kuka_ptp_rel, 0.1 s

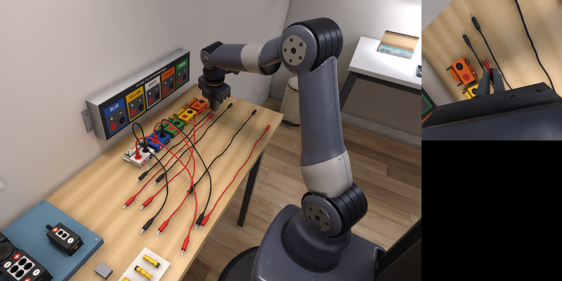R joints 24 36 74 -13 62 -97, 530 -252 69, 7 -24 -97, -98 19 -11, 10. Torso joints 361. Base. Camera 146 486 625, 35 -67 -66, -86 -51 7

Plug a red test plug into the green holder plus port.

PTP_REL {A1 0.32, A2 0.21, A3 -1.00, A4 4.05, A5 1.26, A6 -0.55}
GRIP(0.0)
